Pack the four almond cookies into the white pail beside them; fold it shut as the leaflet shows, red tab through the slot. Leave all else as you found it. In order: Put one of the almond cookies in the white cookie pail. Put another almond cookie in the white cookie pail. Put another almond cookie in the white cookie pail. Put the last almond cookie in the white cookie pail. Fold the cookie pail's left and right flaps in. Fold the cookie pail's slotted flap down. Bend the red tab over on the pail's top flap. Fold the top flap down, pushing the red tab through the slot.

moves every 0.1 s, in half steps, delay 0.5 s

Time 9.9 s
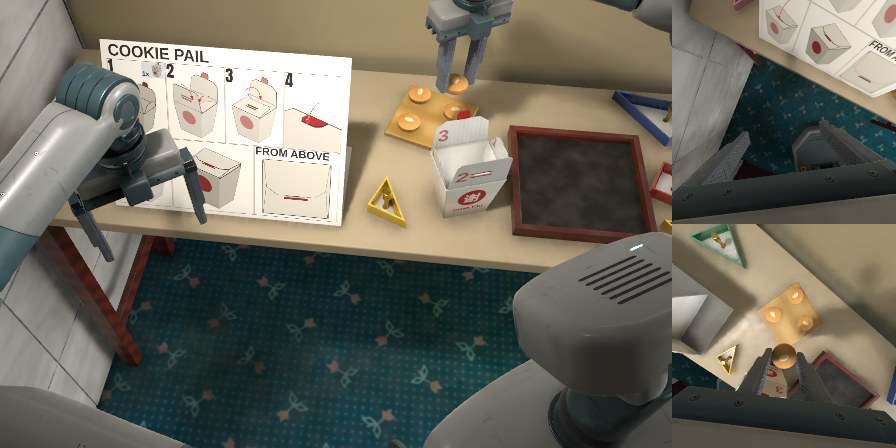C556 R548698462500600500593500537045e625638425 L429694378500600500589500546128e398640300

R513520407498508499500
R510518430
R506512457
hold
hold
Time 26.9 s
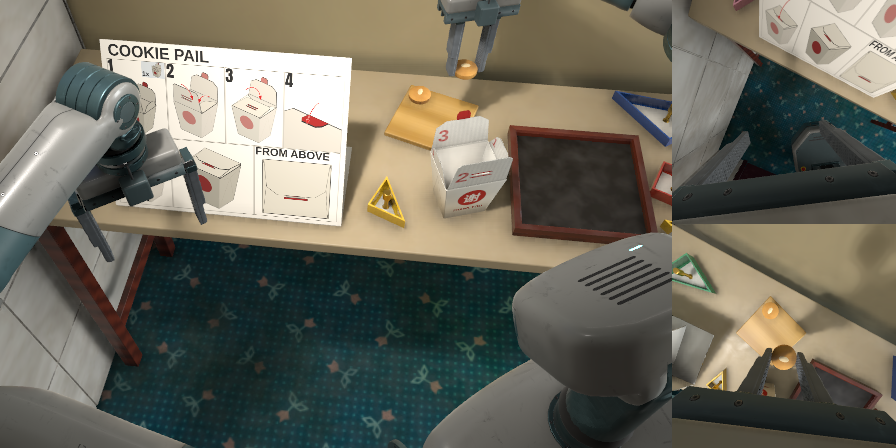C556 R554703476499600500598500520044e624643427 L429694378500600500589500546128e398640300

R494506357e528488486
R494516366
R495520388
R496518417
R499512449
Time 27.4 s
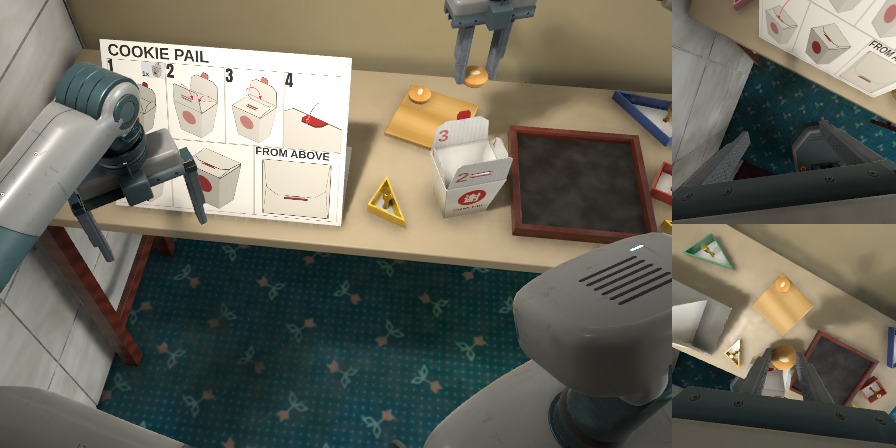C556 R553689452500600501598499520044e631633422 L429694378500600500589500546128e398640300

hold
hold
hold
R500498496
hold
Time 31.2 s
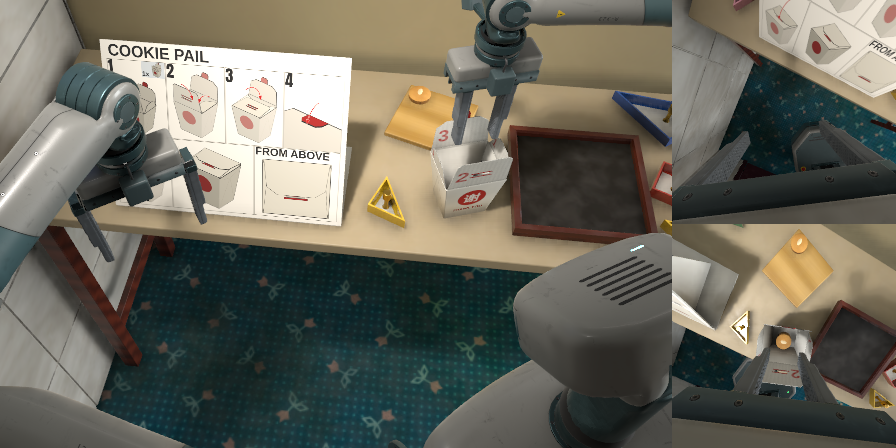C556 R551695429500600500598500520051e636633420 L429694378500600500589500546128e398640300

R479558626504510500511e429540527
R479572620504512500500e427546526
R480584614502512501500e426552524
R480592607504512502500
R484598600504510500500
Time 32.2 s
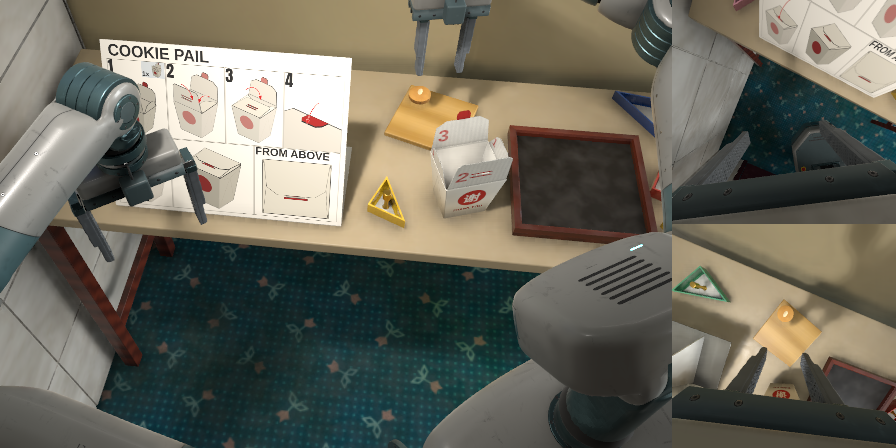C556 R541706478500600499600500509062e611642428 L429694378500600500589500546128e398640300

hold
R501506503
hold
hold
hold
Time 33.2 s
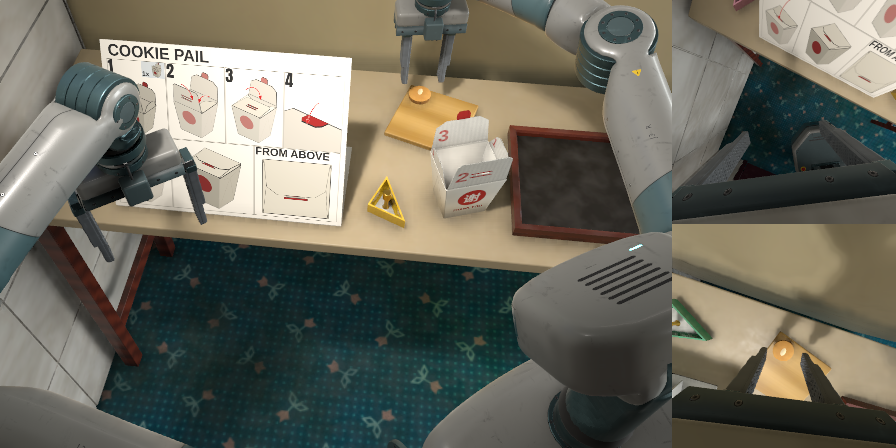C556 R538727494500600500600500505062e596656431 L429694378500600500589500546128e398640300

R502538496
R502524496
hold
hold
R501500498
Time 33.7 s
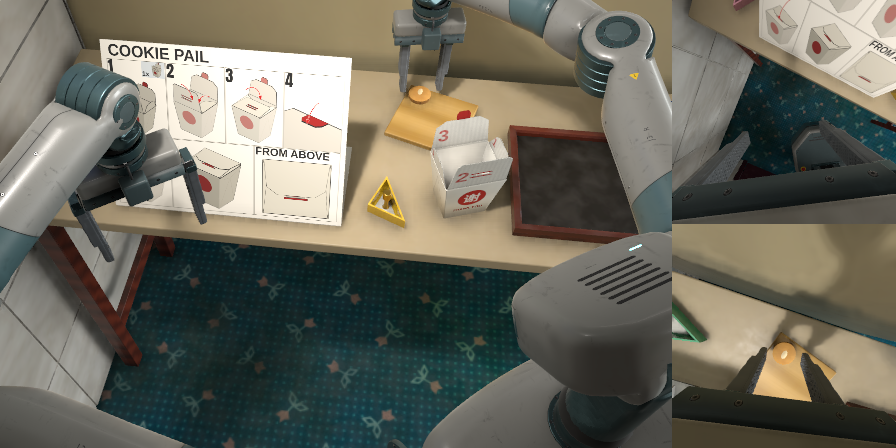C556 R538732494500600500600500505062e597658432 L429694378500600500589500546128e398640300

R501500498499500502479
hold
hold
hold
hold
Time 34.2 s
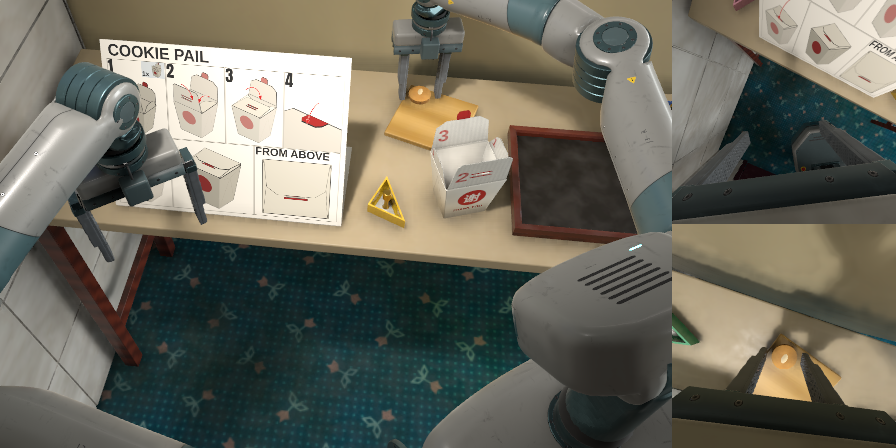C556 R538737494500600500600500505062e597661432 L429694378500600500589500546128e398640300

hold
R501480498
R502458496
R502424495
R505398489
R506378476500498500500
R509372460500494500500e521428487
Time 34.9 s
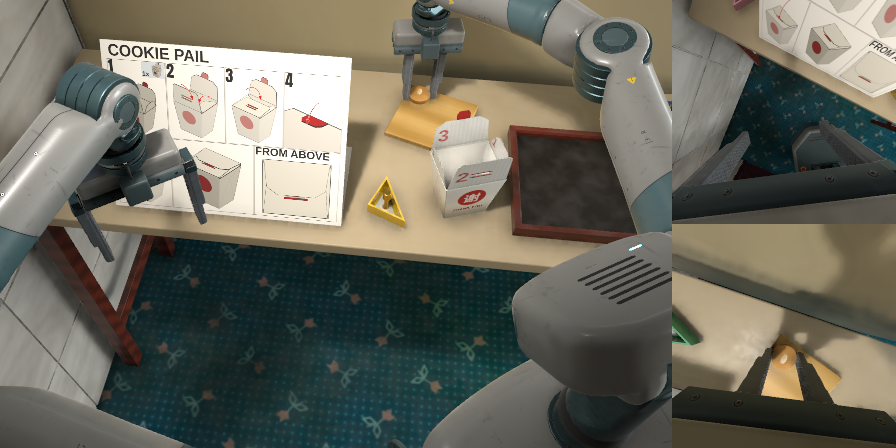C556 R538737494500600500600500505045e597662432 L429694378500600500589500546128e398640300

R512376440500492500500
R517384422500492500500
R522396407498490499500
R522404396498490499500
R525416386498488499500
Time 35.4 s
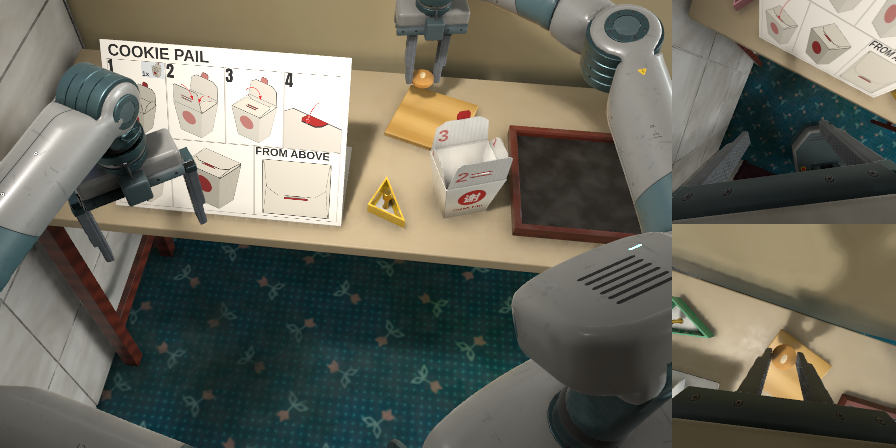C556 R538723493499600500600501505045e599654431 L429694378500600500589500546128e398640300

R525426380498488499500
R529442373498490499500e568462476
R529456366498492499500e565470477
R531474363496492498500e563476478
R530490360e559488480
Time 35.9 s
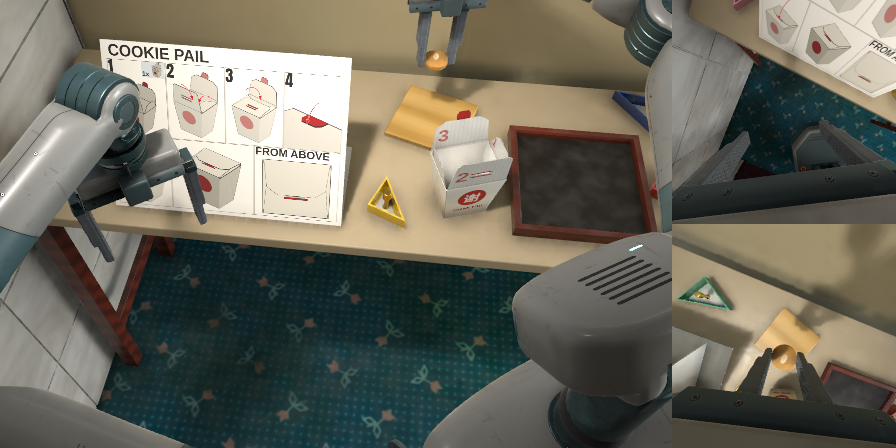C556 R541700478500600501599500511045e611640428 L429694378500600500589500546128e398640300

R529506366496494500500e551494483
R526516374
R522518398
R517516422
R510510452498500499500
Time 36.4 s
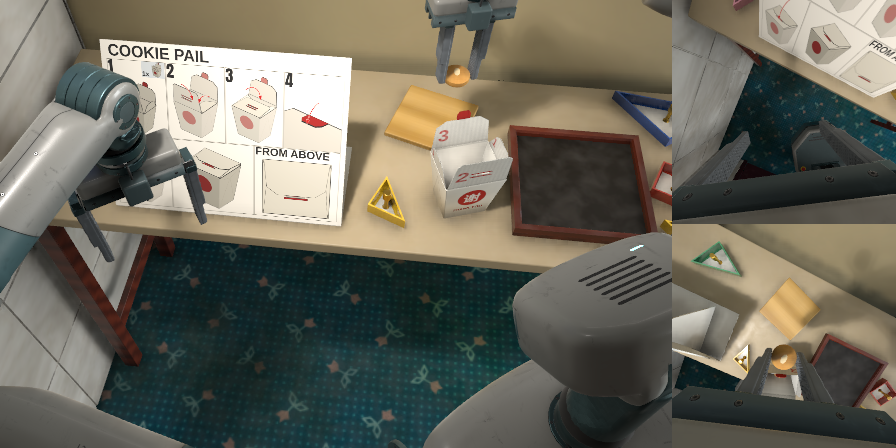C556 R546689456500600502599500517045e626632422 L429694378500600500589500546128e398640300

hold
hold
hold
hold
R501516498
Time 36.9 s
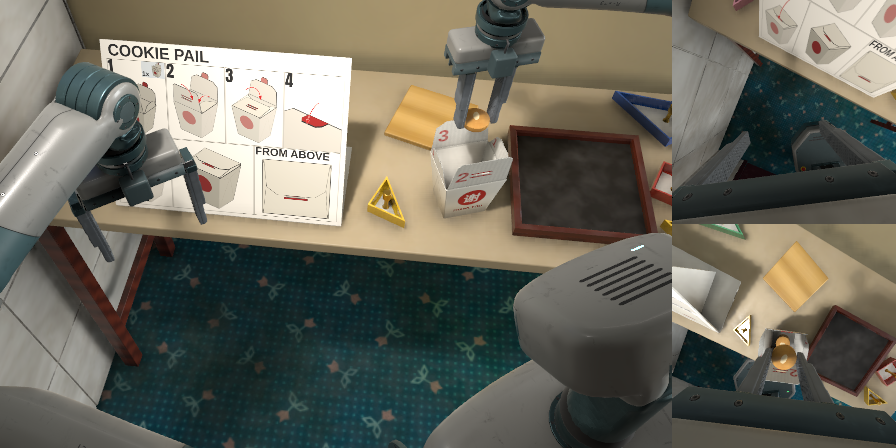C556 R551691430500600501598500520045e635631419 L429694378500600500589500546128e398640300

R501536498
R501568498e501530512
R501594498e500540515
R501614498e498550519
R501622498e497556521
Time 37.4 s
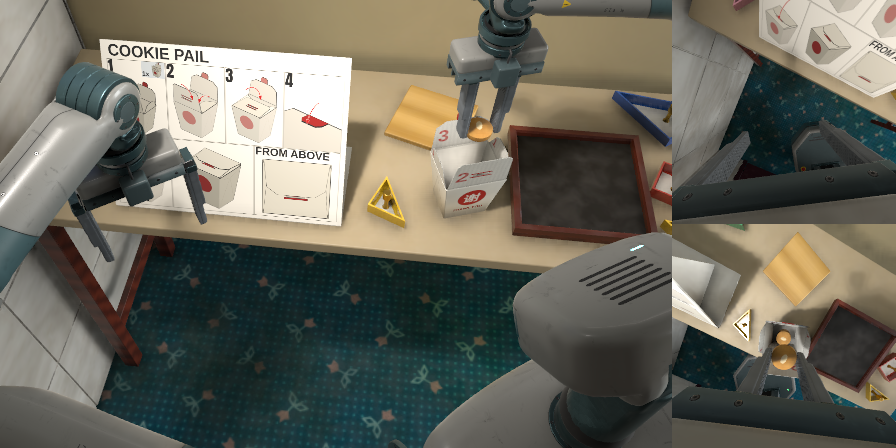C556 R551692427500600500598500520045e636631419 L429694378500600500589500546128e398640300

R501612498e498554519
R502596496e497548516
R502574496e497538512
R502556496
R501534498
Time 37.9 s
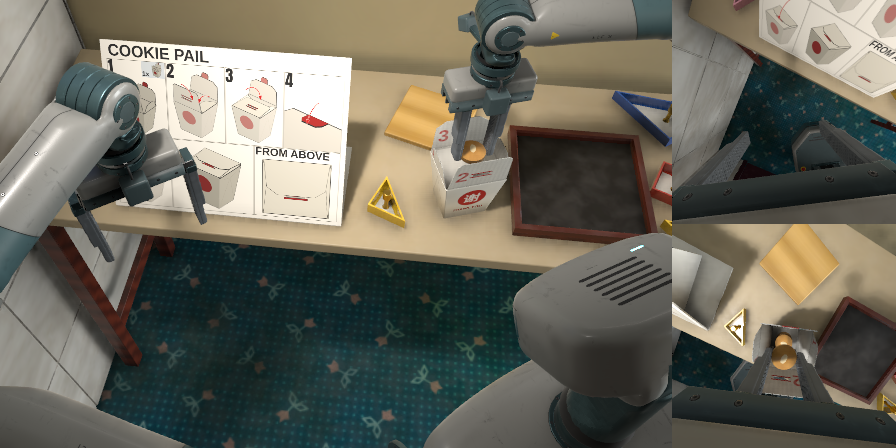C556 R551706427500600500598500520045e636637421 L429694378500600500589500546128e398640300

R501518498500500500510
R501504498500500500507
R501500498
hold
hold
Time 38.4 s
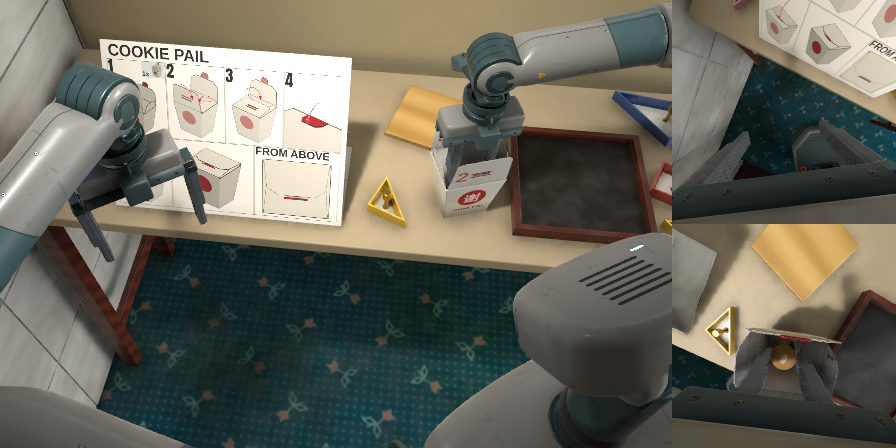C556 R551725427500600500598500520045e636646424 L429694378500600500589500546128e398640300

hold
R503480499 L520498500502500495460
R503460499 L542500504507500490460
R500428500 L578502506510498483460
R499404502e501456487 L607502511515496476460
R497392516e497452488 L630502512518496469460
R494396532e491456490 L641502513520496465460
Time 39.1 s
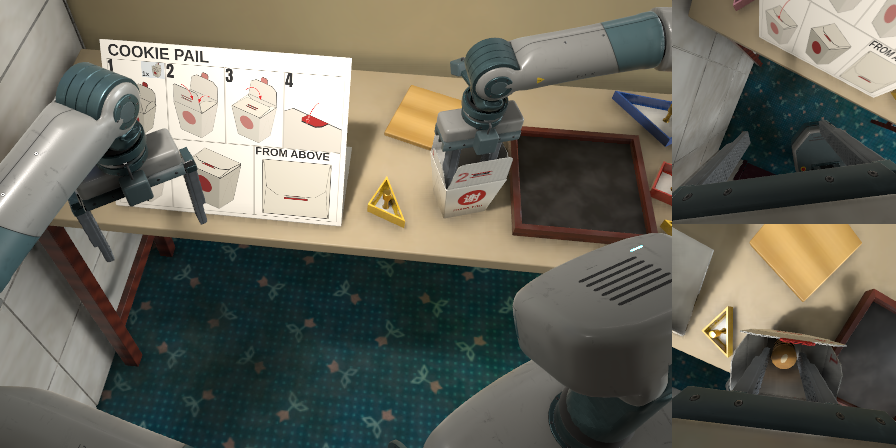C556 R551727427500600500598500520052e635647425 L429694378500600500589500546128e398640300

R492422542e485470495 L647502513521496463460
R492448542500500500540e483482499 L651502515521498463483
R493472530500500500540 L651500515522498461500
R497488516500500500540 L651498515522496461500e500524520
R500494504502500501536 L651498515522496461500e502524525
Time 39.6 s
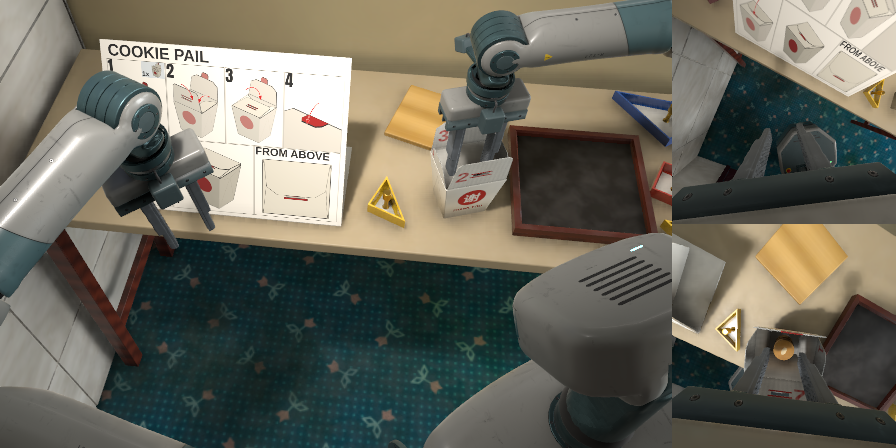C556 R551714428500600500598500520052e636641423 L444694380512599507587486546046e397642301

L652496513522496461500e504524530
L652498513522498461500e507528538
R501500498500500500500 L651496515522498461500
L649496514522496461500
L649494514523496462500
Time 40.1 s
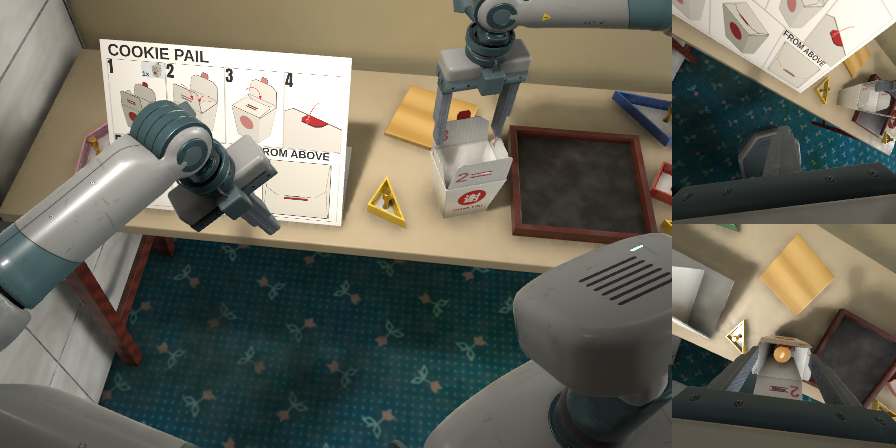C556 R550703435500600500598500520106e634637422 L473695383535591522580459544000e397646303

R501498498 L649494514523496462500
L648494512523498462500
L643498514521498463500
L636502519519500467500
L623510529515500472500
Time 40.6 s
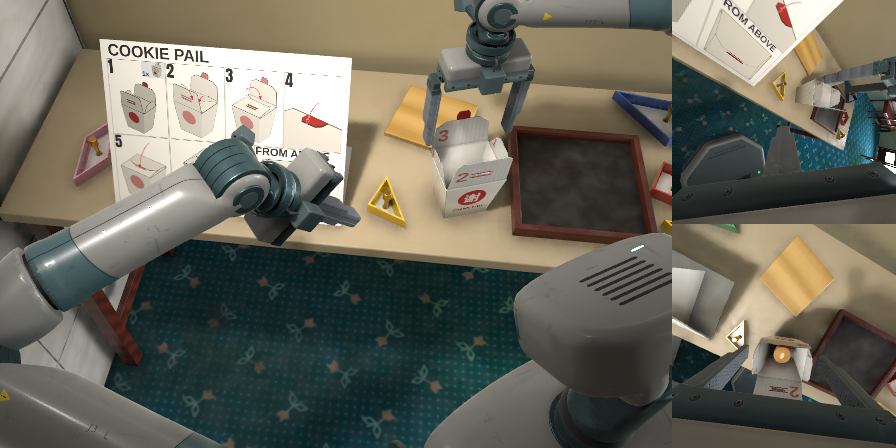C556 R550703435500600500598500520128e634637422 L503695387555576535565435539000e399650312

Re497500501 L608520537512498477500e560602591
L591528547509498484500
L577536552507498490500
L565542555
L556544556
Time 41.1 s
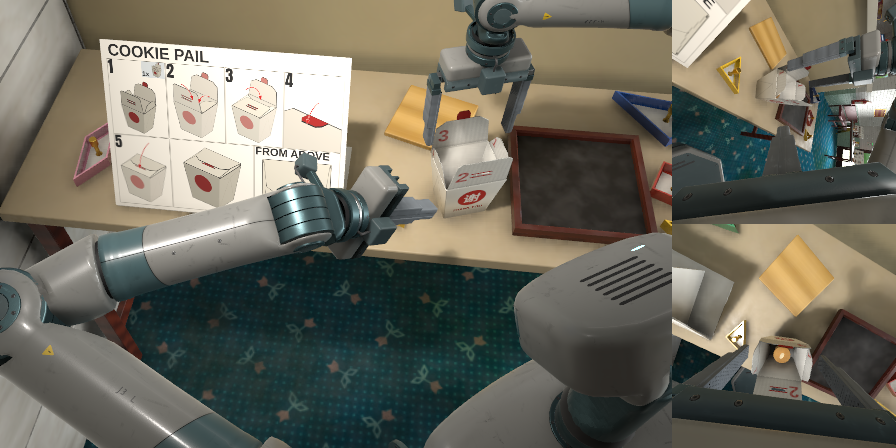C556 R550703435500600500598500520128e634637422 L532695391570555546547416529000e406660328

L546538549
L535530540
L520518524
hold
hold
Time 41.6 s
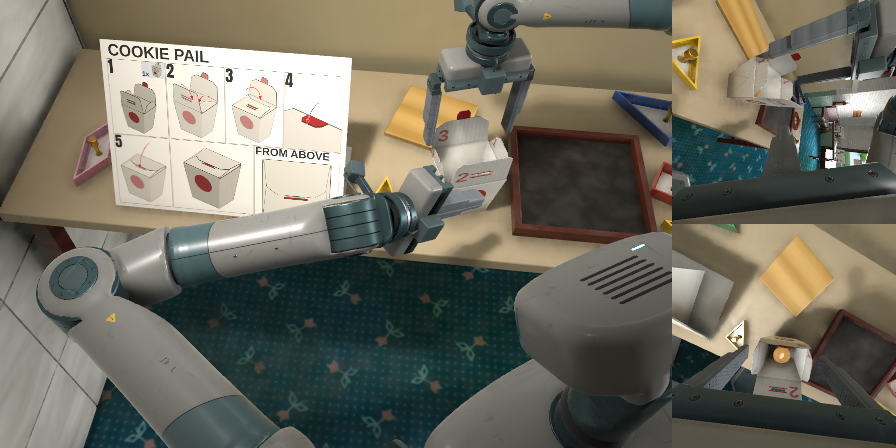C556 R550703435500600500598500520128e634636422 L550701400575545549537411525000e419678345

hold
L501498498
hold
hold
hold
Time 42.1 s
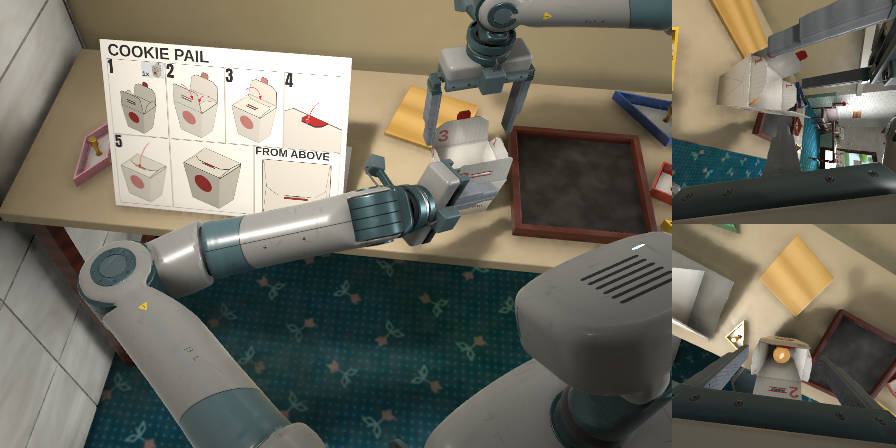C556 R550703435500600500598500520128e634636422 L557707408575544550537410524000e426684351

R497498497 L498496495
hold
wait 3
R499512497
R499526497
R499538497
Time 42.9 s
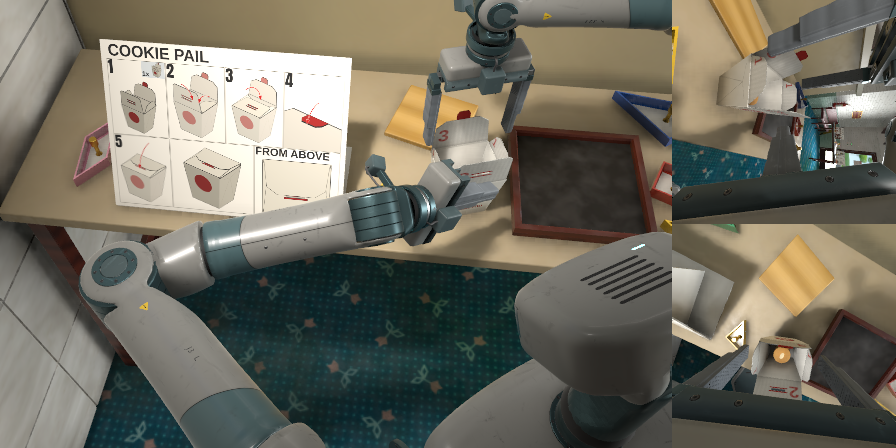C556 R550703435500600500598500520128e634636422 L557707408575544550537410524000e426684351

R499538497
R499526497
R499514497
hold
hold
hold
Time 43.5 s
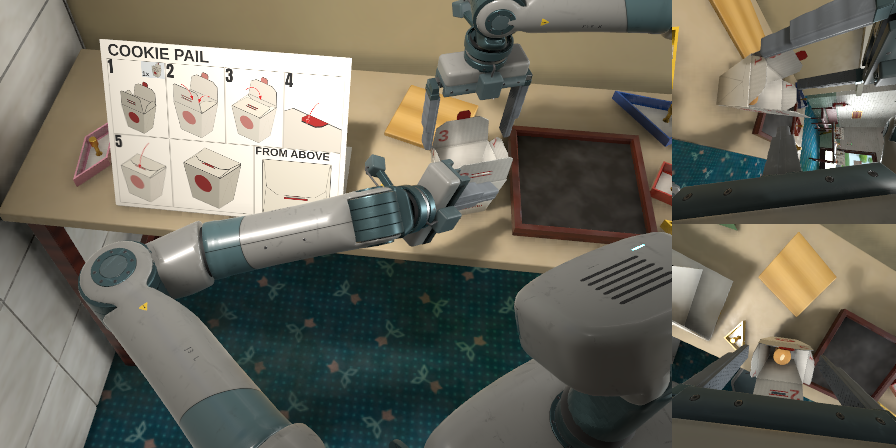C556 R550707435500600500598500520128e634638422 L557707408575544550537410524000e426684351

R500498496500500500460
R500498496500500500460
R499498497500500500460
R499498497500500500490
R499498497500500500490
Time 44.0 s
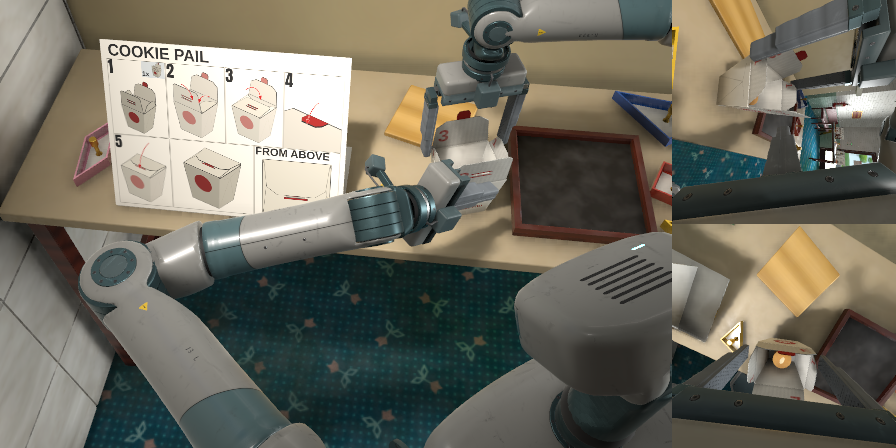C556 R550710435500600500598500520128e634640423 L557707408575544550537410524000e426684351

hold
hold
hold
R499504497
R499514497
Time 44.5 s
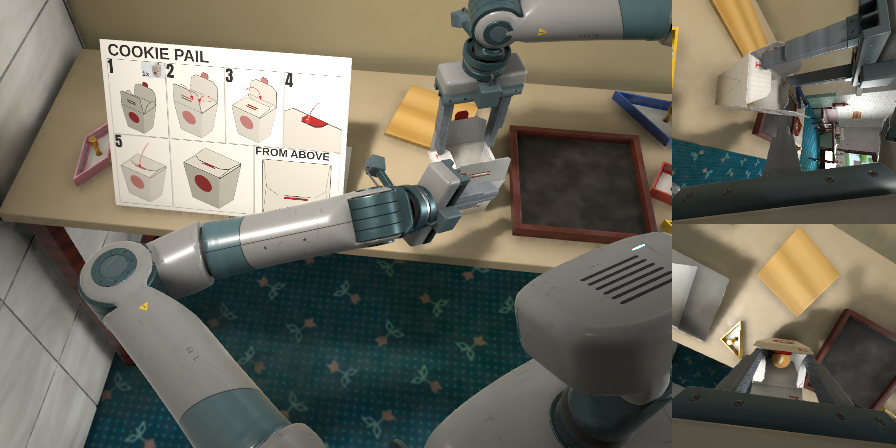C556 R550710435500600500598500520078e634640423 L557707408575544550537410524000e426684351

R499524497
R499530497
R499526497
R499518497
hold
hold
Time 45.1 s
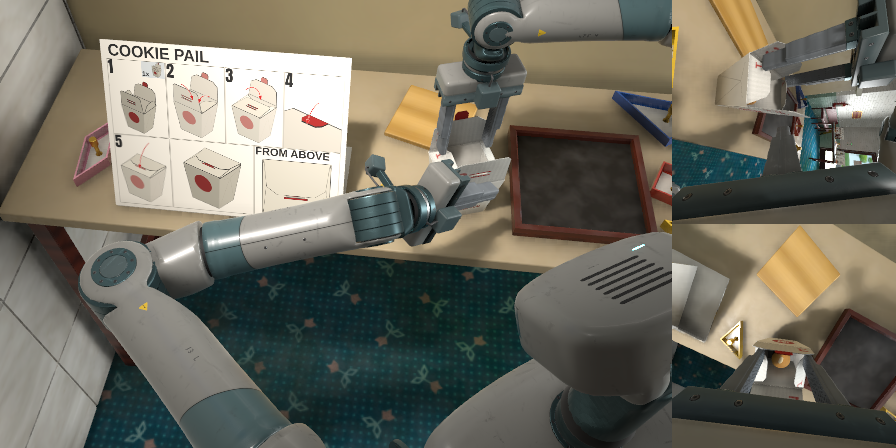C556 R550711435500600500598500520071e634641423 L557707408575544550537410524000e426684351

hold
R501506498500500500500
hold
hold
L498498505e500492500
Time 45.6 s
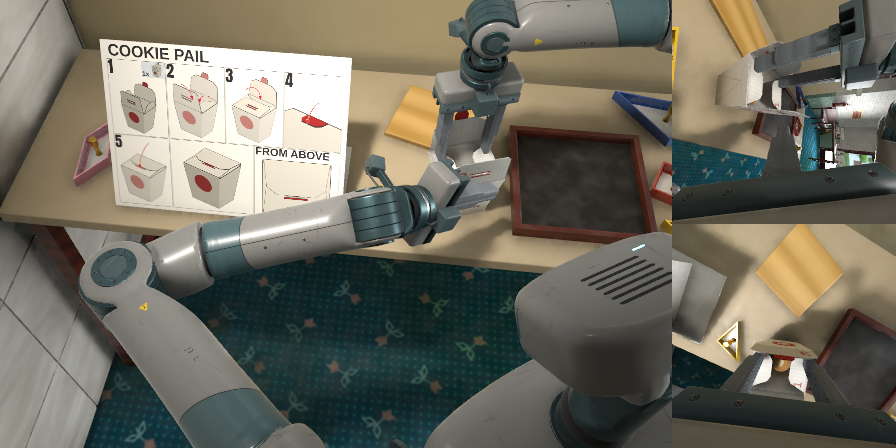C556 R550715435500600500598500520071e634642424 L557707408575544550537410524000e426684351

L495498515e500490500
L492498523e498488499
L490500528500498500500e496484500
L490500528
L491500531
L491500529
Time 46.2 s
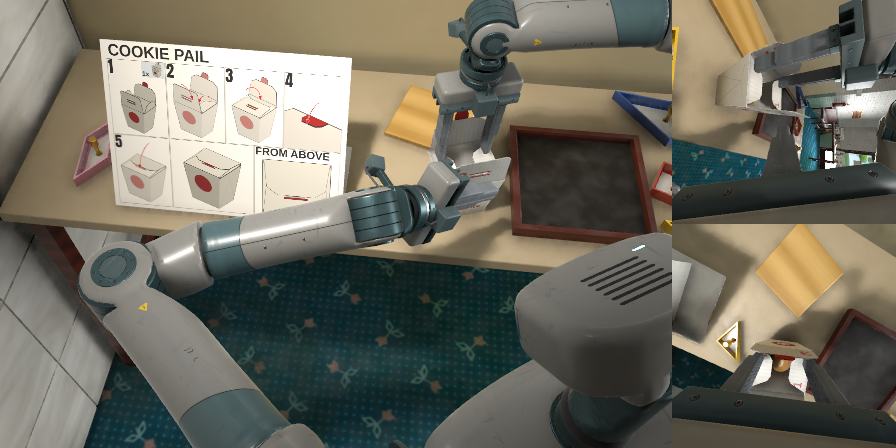C556 R550715435500600500598500520071e634642424 L557707408575544550537410524000e426684351

L492506527
L494512524
R499502497 L495514520
R499486497
R497466497e495480496
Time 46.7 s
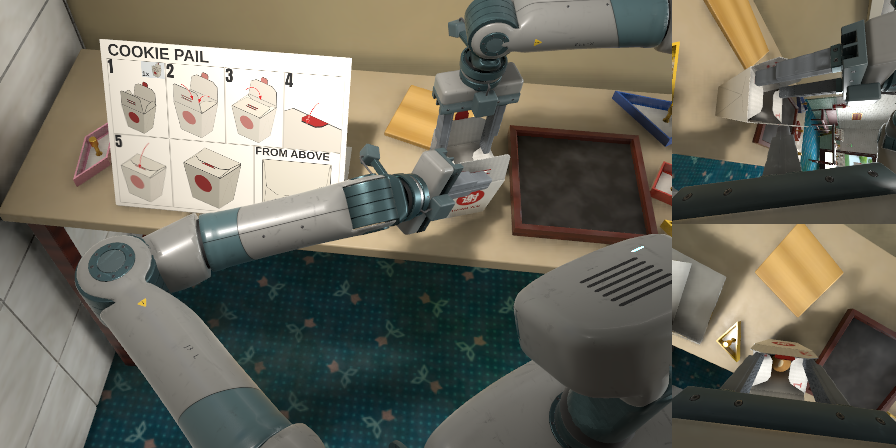C556 R550715435500600500598500520071e634643424 L555707414574544550536410525000e426681351

R495432496500498500500e495464491
R495404498500498500460e490454489 L499500497
R494388504500498500460e488452488 L498504499
R493392515500500500460e483456488 L499510502
R491430525500500500470 L498516504
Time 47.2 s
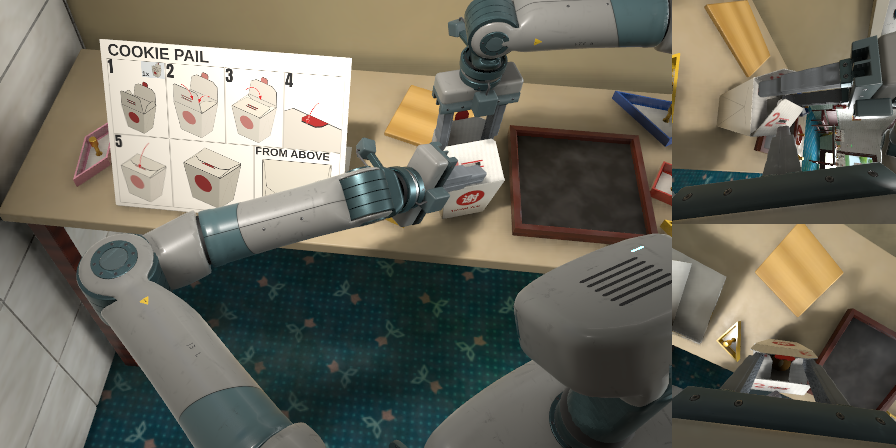C556 R550714435500600500598500520071e634643424 L554709419574544550536410525000e426681352

R491470529 L498518504
R495496522 L499514502
hold
hold
hold
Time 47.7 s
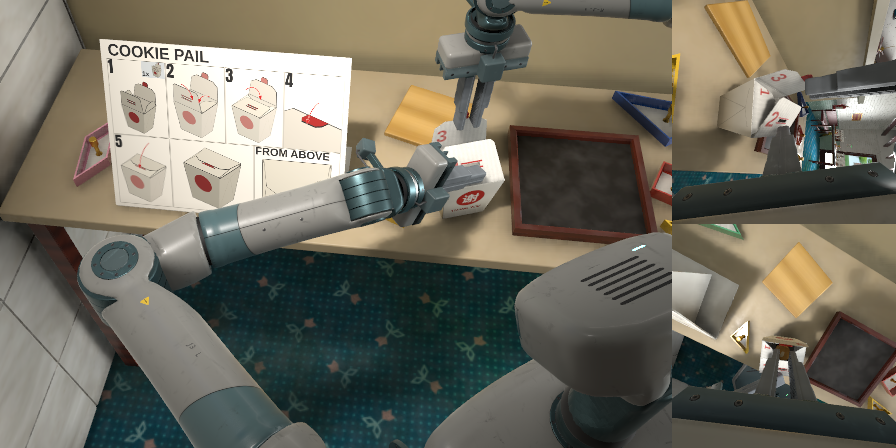C556 R549696437500600500598500521003e633634421 L554710419574544550536410524000e426681351

hold
R498502499
R498504499
R498506499
R498508499
hold
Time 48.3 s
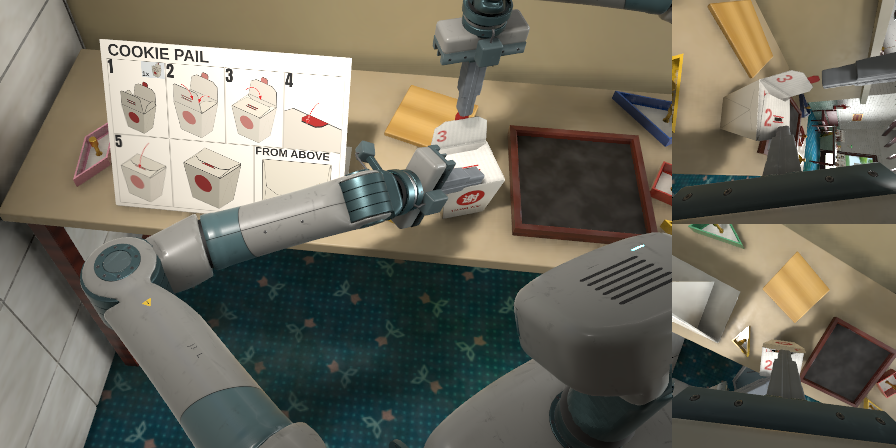C556 R548694440500600500598500521000e631633422 L554712420574544550536410525000e426683351

hold
hold
hold
hold
hold
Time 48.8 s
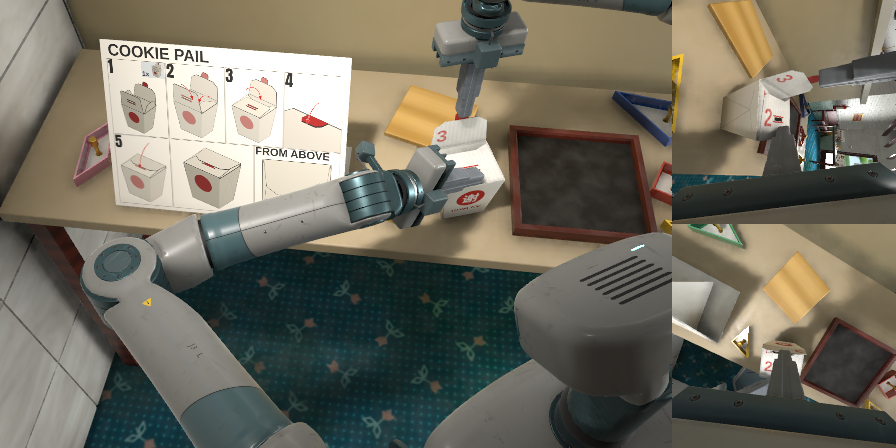C556 R548696441500600500598500521000e631634422 L554712420574544550536410525000e426683351

hold
hold
hold
R502500490
R503500484
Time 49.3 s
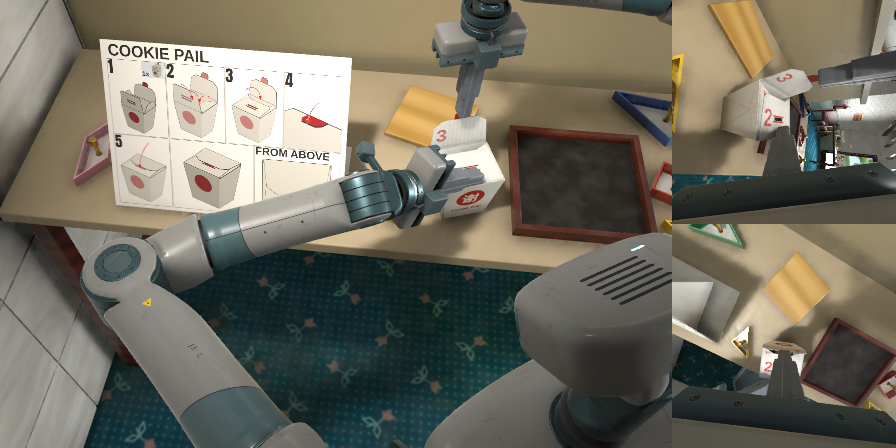C556 R548696441500600500598500521000e631634422 L554712420574544551536410525000e426683351

R505502478
R505502474
R505502474
R505504474
R504508477
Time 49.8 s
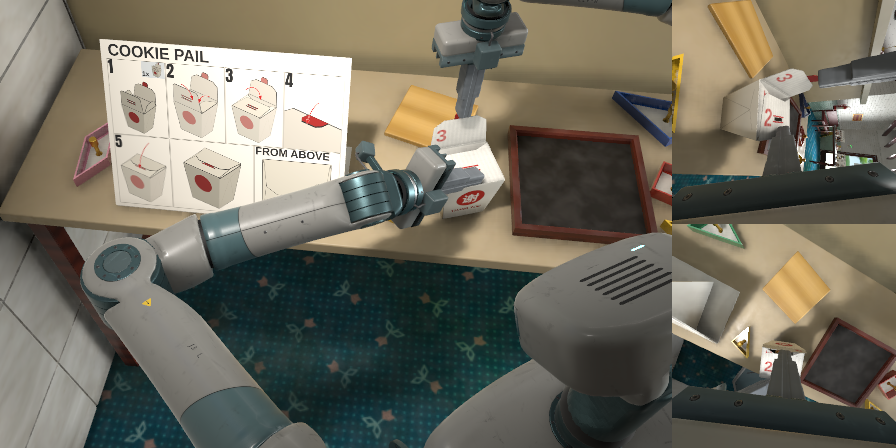C556 R548696440500600500598500521000e631634422 L554712420574544550536410525000e426683351

R502512481
R501516487
R501518492
R500518496
R498514499
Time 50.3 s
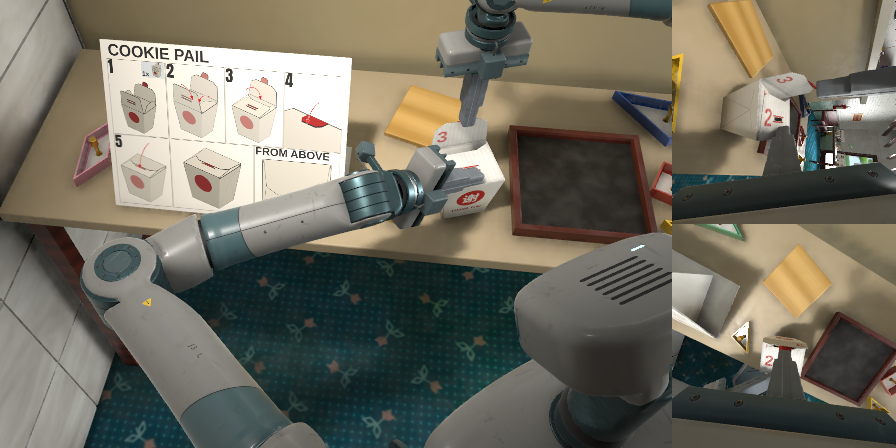C556 R549696436500600500598500521000e632634421 L554712420574544550536410525000e426683351

R498508499
hold
R499486497
R498470499499500502500e498484495
R494462513498500510500
